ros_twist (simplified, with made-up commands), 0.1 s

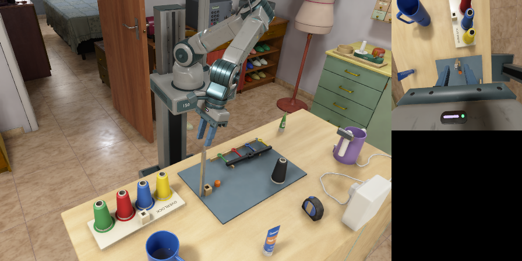R 558 -201 276, 2 -25 -97, -100 -7 0, 34. Base. Camera 1194 -601 839, -71 41 -58, 48 88 3

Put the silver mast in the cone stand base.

twist: {linear: {x: -0.002, y: -0.010, z: -0.127}, angular: {x: -0.01, y: -0.03, z: 0.08}}
gripper: {position: 0.034}
cmd_vel: {linear: {x: 0.000, y: 0.000}, angular: {z: 0.00}}
